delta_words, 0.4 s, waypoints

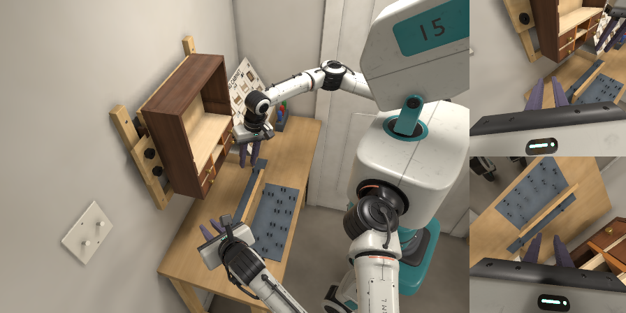R -42 792 756, -20 98 -3, -91 -20 -37, 32. L -157 731 459, -45 53 72, 85 0 53, 22. Base. Camera 1040, -8 70 71, 99 11 0

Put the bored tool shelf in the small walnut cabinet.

R left 1 down 62 near 30 tipnear 9 cw 22 tipright 5 L right 0 B500500500
